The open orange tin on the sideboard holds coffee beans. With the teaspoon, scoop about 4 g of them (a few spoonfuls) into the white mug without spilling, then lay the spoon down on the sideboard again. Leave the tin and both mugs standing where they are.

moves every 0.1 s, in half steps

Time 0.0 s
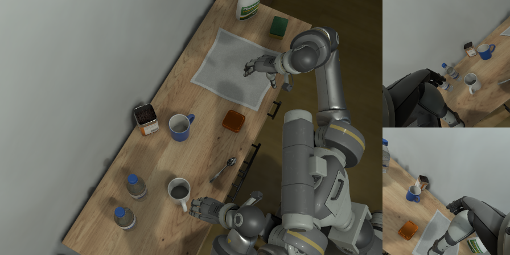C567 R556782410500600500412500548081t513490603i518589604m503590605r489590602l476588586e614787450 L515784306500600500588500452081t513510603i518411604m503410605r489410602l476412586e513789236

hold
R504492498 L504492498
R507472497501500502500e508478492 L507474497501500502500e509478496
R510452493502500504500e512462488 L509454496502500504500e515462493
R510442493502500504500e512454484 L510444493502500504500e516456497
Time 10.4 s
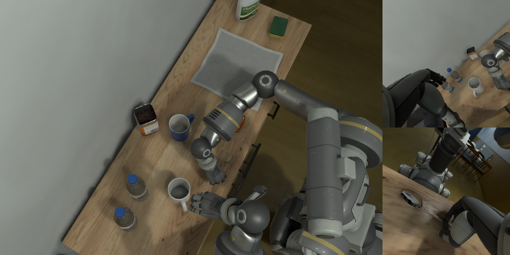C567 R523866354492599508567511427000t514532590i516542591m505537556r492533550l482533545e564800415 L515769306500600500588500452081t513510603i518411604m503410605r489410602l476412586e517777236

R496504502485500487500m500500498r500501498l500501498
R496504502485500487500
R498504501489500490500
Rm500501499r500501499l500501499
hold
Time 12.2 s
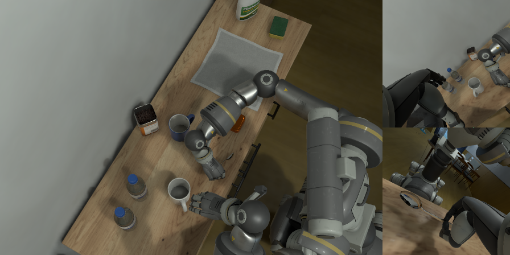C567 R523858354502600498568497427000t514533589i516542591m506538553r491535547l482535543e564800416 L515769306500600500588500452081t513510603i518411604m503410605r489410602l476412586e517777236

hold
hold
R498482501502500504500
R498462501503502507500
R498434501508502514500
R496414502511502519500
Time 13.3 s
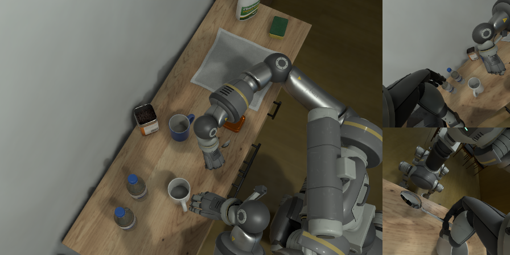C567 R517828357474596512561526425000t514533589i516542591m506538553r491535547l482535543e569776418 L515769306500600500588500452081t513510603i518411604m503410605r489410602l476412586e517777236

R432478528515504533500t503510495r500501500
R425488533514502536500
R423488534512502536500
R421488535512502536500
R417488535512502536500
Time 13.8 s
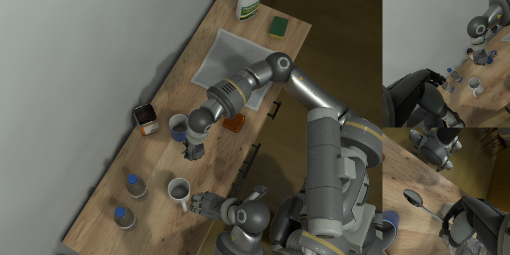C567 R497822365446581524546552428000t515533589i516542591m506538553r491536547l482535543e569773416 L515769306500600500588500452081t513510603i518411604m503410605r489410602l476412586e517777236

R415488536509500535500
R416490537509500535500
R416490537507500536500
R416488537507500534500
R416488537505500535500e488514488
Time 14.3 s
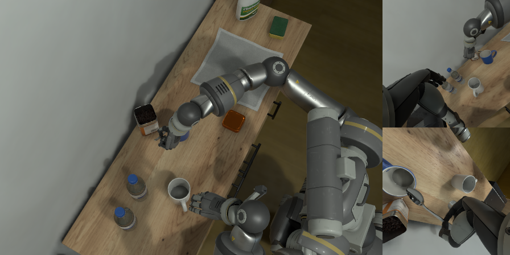C567 R471817377422554530524571433000t515532590i516542591m506538553r491536547l482535543e566776413 L515769306500600500588500452081t513510603i518411604m503410605r489410602l476412586e517777236

R418490537505500535500e485516487
R421490535504500533500e485522487
R427494533502498530500e483528486
R442494526500498524500
R462496517501500517500
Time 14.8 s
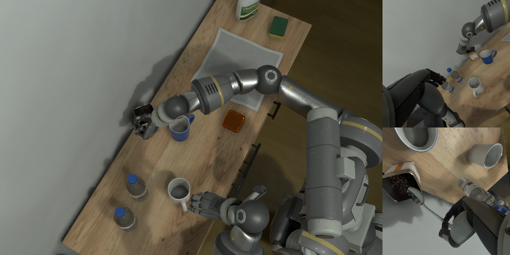C567 R450814385410530530503576435000t515532590i516542591m506538553r491536547l482535543e561782409 L514770306500600500588500452081t513510603i518411604m503410605r489410602l476412586e517777236

R482496508
R495500502500500504500
hold
hold
hold
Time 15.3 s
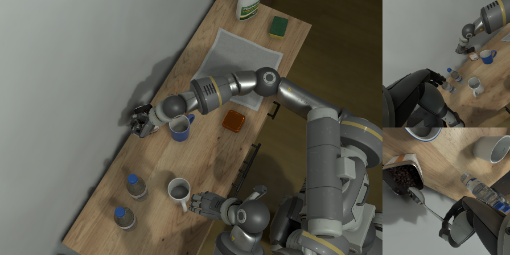C567 R448814387408526531500576435000t515532590i516542591m506538553r491536547l482535543e561783409 L515769306500600500588500452081t513510603i518411604m503410605r489410602l476412586e517777236

R502512504497498503500
R502528510495498509500
R505540515492498512500
R504542514490498513500
R505542511491498510500
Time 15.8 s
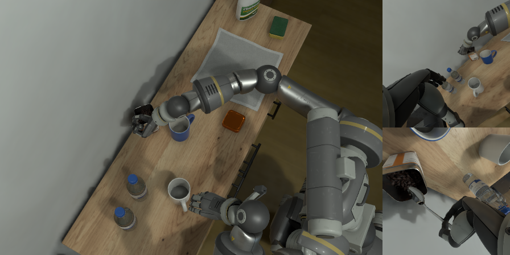C567 R449821389406520528495572431000t515532590i516542591m506538553r491536547l482535543e563789414 L515769306500600500588500452081t513510603i518411604m503410605r489410602l476412586e517777236

R504536509492498508500
R503532507494500505500
R502530505495500502500
R502526505
R503524507
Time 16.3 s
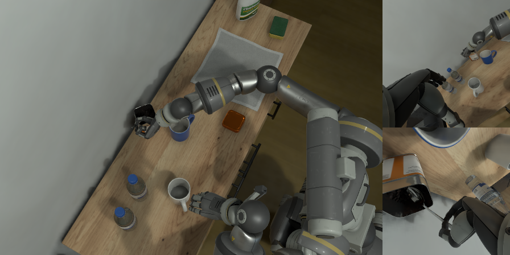C567 R449829391405517526492568428000t515532590i516542591m506538553r491536547l482535543e565795417 L515769306500600500588500452081t513510603i518411604m503410605r489410602l476412586e517777236

R503520507505500498500
R503518507509500496500
R503514507511500495500
R503512507511500495500
R503510507511500495500
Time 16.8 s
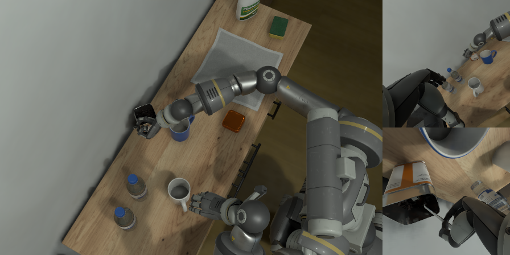C567 R450834393406518528495574433000t515532590i516542591m506538553r491536547l482535543e565795417 L515769306500600500588500452081t513510603i518411604m503410605r489410602l476412586e517777236

R503510507511500495500
R501510508513500494500t502510496i503489493
R501510508515500493500
R502508505515500493500
R503506501516500493500
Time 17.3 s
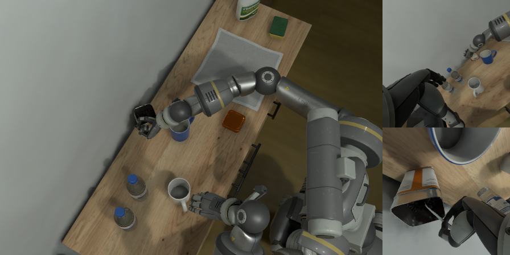C567 R451837395407520530498581441000t515532590i516542591m506538553r491536547l482535543e564794416 L515769306500600500588500452081t513510603i518411604m503410605r489410602l476412586e517777236

R499502498518500492500
R498500495520502491500e484478474
R498498495524502489500
R496498491526500489500
R495500489527500488500
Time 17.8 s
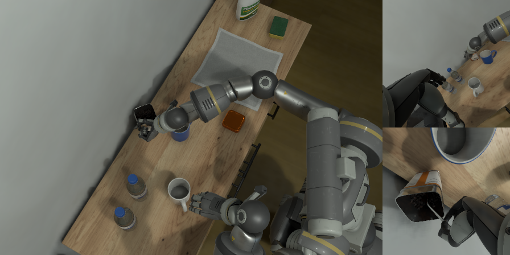C567 R451837394408521534505590458000t516532591i516542591m506538553r491536547l482535543e560790409 L515769306500600500588500452081t513510603i518411604m503410605r489410602l476412586e517777236

R495502489529500487500
R495504489533500485500
R496504491535500485500
R495504489535500485500e479508453
R495502489535500485500t500511494i502489492e480522454
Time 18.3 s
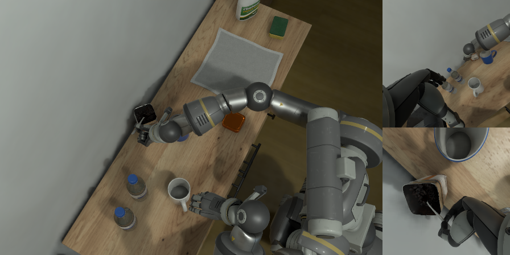C567 R449838391411522541519598489000t516532591i516542591m506538553r491536547l482535543e554789397 L515769306500600500588500452081t513510603i518411604m503410605r489410602l476412586e517777236

R495506489535500485500e481532454
R496506491533502485500e482534451
R499508492533502485500e486532449
R498508495529500487500e489528457
R499506498517500494500e495518474
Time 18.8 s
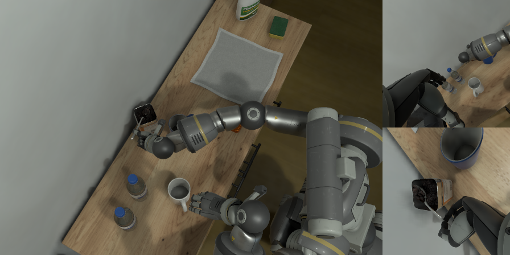C567 R449840389414521547532593518000t516532591i517542591m506538553r491536547l482535543e550797384 L515769306500600500588500452081t513510603i518411604m503410605r489410602l476412586e517777236

R500502500506500499500
hold
hold
hold
hold
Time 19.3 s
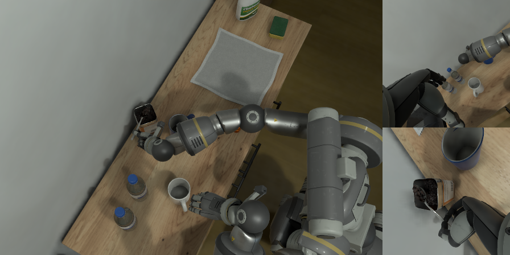C567 R449840389414520548533592521000t516532591i517542591m506538553r491536547l482535543e550798383 L515769306500600500588500452081t513510603i518411604m503410605r489410602l476412586e517776236

hold
hold
hold
hold
hold
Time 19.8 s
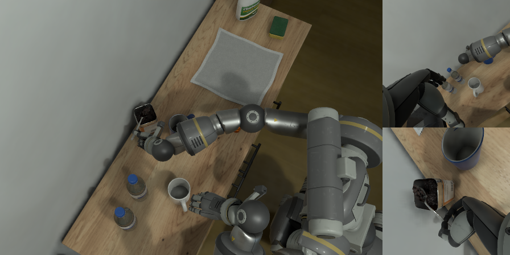C567 R449840389414520548533592520000t516532591i517542591m506538553r491536547l482535543e550798383 L515769306500600500588500452081t513510603i518411604m503410605r489410602l476412586e517776236

R503482497500498500500
R508462492499494498500e505486526
R516442477501486497500e511486543
R526436460502482499500e514490551
R538450439503480501500e514488546
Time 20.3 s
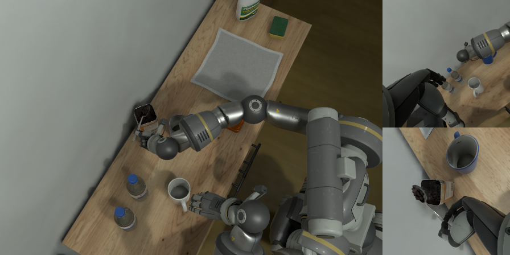C567 R452829384411520540532592524000t516532591i517542591m506538553r491536547l482535543e552795391 L515769306500600500588500452081t513510603i518411604m503410605r489410602l476412586e517777236

R551476423502478499500
R556494414502476499500
R557502411502476499500
R558504413502476499500
R558504413502476499500
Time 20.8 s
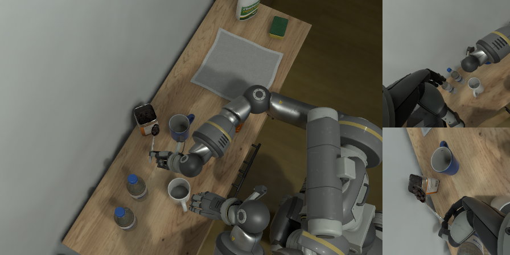C567 R466826361404520520526591532000t516532591i517542591m506538553r491536547l482535543e554793398 L515769306500600500588500452081t513510603i518411604m503410605r489410602l476412586e517777236

R556502414502476499500
R555502412504476498500
R555502412504476498500
R555502412502474499500
R556502414502476499500
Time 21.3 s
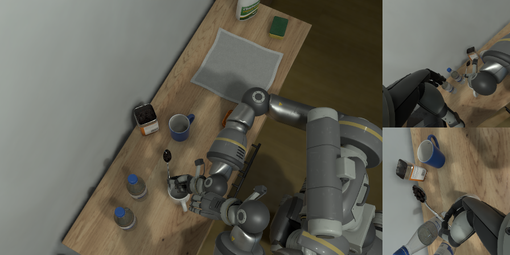C567 R481827337402520499518590539000t516532591i517542591m506538553r491536547l482535543e553792395 L515769306500600500588500452081t513510603i518411604m503410605r489410602l476412586e517777236

R556506414502476499500e491494469
R553520417502476499500e491518469
R546536427500476500500e491546475
R533546450489480496500
R516544473480486494500
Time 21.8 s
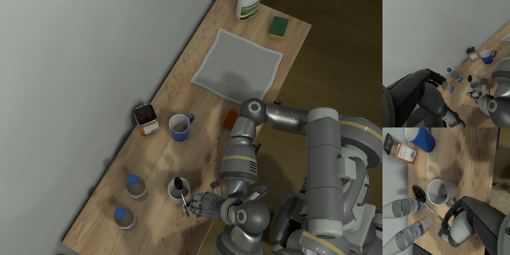C567 R494834316405521478511591540000t516532591i517542591m506538553r491536547l482535543e551799389 L515770306500600500588500452081t513510603i518411604m503410605r489410602l476412586e517777236

R506522489470492492500
R504500494465496489500
R500488500464500488500e513510534
R499486503463500486500e513508534
R497482503461500487500e515518535
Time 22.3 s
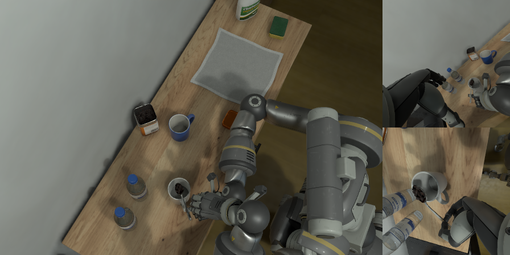C567 R495834314408522468519597511000t516532591i517542591m506538553r491536547l482535543e554805397 L515769306500600500588500452081t513510603i518411604m503410605r489410602l476412586e517777236

R499482507462500488500
R498482510464500488500
R496484511464498488500
R494484511464498488500
R496484515464500488500
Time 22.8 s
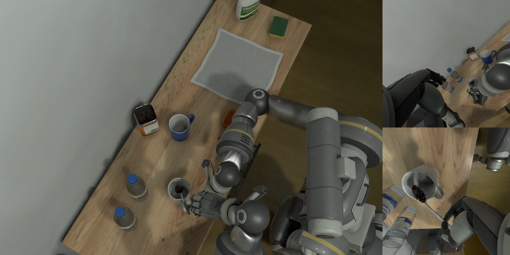C567 R495830317411520460531592478000t516532591i517542591m506538553r491536547l482535543e559813405 L515769306500600500588500452081t513510603i518411604m503410605r489410602l476412586e517777236

R496486515464500488500
R495488518464500488500
R493488518464500488500
R492490521462500488500
R494492520462500488500
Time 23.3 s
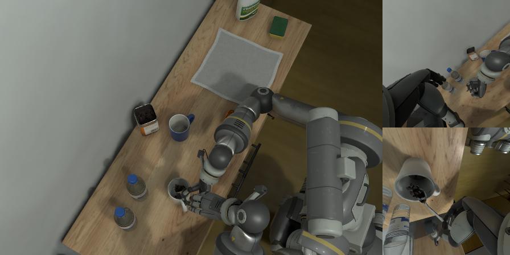C567 R493826321413516454541575448000t515532591i517542591m506538553r491536547l482535543e565822411 L515769306500600500588500452081t513510603i518411604m503410605r489410602l476412586e517777236

R493492523464500488500
R491492524464500488500
R491494524464500488500
R493496523464500488500
R492498526465500489500
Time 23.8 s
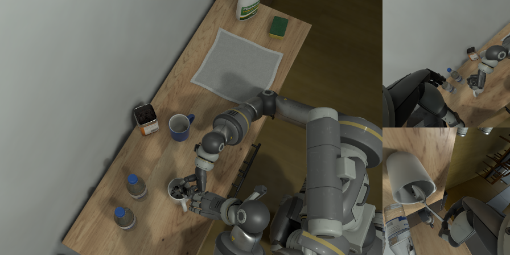C567 R491824327414510450548551429000t515532591i517542591m506538553r491536547l482535543e572832414 L515769306500600500588500452081t513510603i518411604m503410605r489410602l476412586e517777236

R493502523467500491500
R493502518474500492500
R496500511487500495500
R499500503
hold
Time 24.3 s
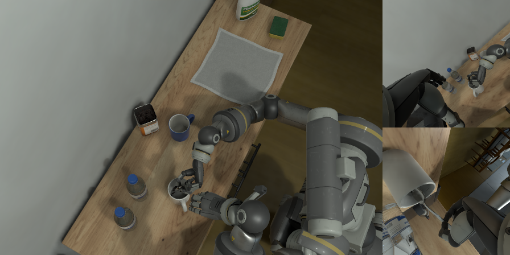C567 R490824331415505448551531419000t515532591i517542591m506538553r491536547l482535543e575839413 L515769306500600500588500452081t513510603i518411604m503410605r489410602l476412586e517777236

hold
R502484495505500502500
R504464489511500504500
R503444488518502507500
R498434495525504506500
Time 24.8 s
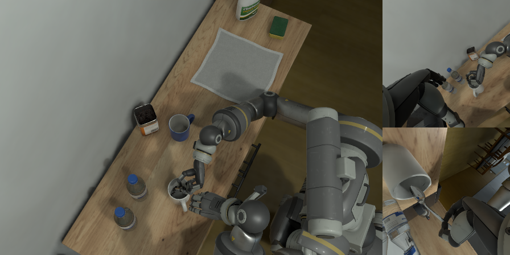C567 R490818330414507449549539422000t515532591i517542591m506538553r491536547l482535543e572833414 L515769306500600500588500452081t513510603i518411604m503410605r489410602l476412586e517777236

R482438519525512506500
R466454546520520506500e490434522
R455478566520526504500
R451496572521528504500
R448506574521528502500
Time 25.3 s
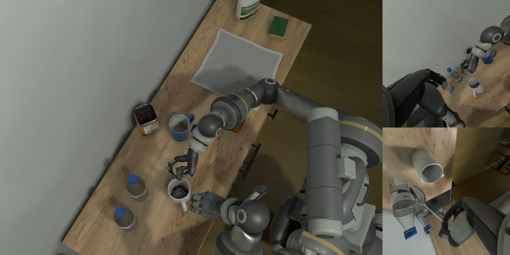C567 R482808340407511465535555424000t515532591i517542591m506538553r491536547l482535543e569817419 L515769306500600500588500452081t513510603i518411604m503410605r489410602l476412586e517777236

R448508576521526502500
R447508576521526502500
R445510577520526500500
R443508578519526498500
R444510580521528497500
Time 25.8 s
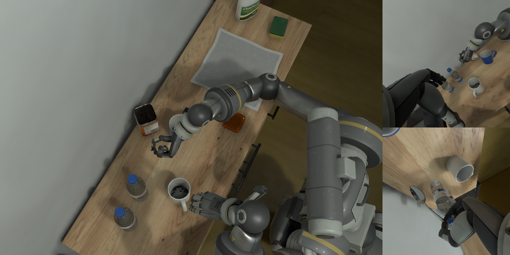C567 R466811364401515494515570430000t515532591i517542591m506538553r491536547l482535543e568810419 L515769306500600500588500452081t513510603i518411604m503410605r489410602l476412586e517777236

R445512577523528497500
R448514574522528495500
R450520569520528496500
R456526563517526494500
R467528548513518494500
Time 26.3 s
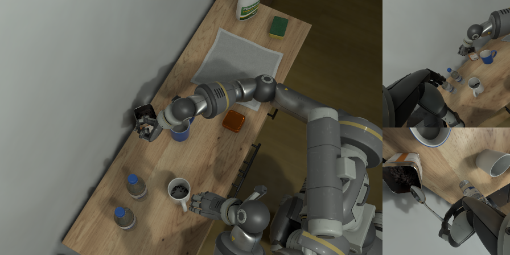C567 R453815383403517519503581442000t515532591i517542591m506538553r491536547l482535543e563804413 L515769306500600500588500452081t513510603i518411604m503410605r489410602l476412586e517777236

R477522532507512497500
R489514516504506500500
hold
R500500500
hold
hold
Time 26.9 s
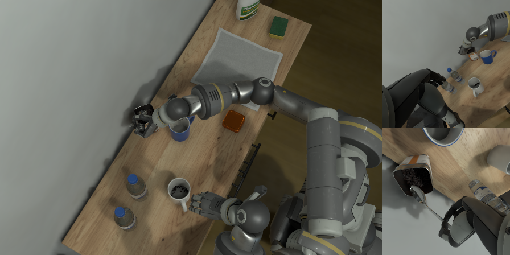C567 R449819389405518527500584446000t515532591i517542591m506538553r491536547l482535543e561804411 L515769306500600500588500452081t513510603i518411604m503410605r489410602l476412586e517777236

hold
R502510499492504506500
R504520500484508514500
R506530504482508514500
R504532505485506511500
